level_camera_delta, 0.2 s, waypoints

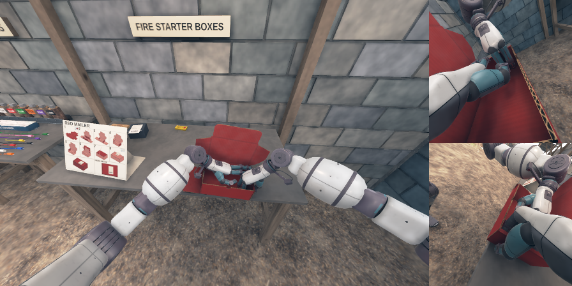R 176 652 424, -1 100 -1, -100 -1 3, 6, tips 22 44 153, 30 69 153, 6 72 152. L 53 658 486, 12 99 1, -98 12 -13, 71, tips 70 -108 89, 39 -191 97, 7 -209 89. Base. Camera 1455, 0 62 78, 100 0 0

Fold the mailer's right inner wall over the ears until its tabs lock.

R501502500500500499494t501513496i499494498m500500500 L499471500500500506496t500500500i501503507m504507516 B500500500
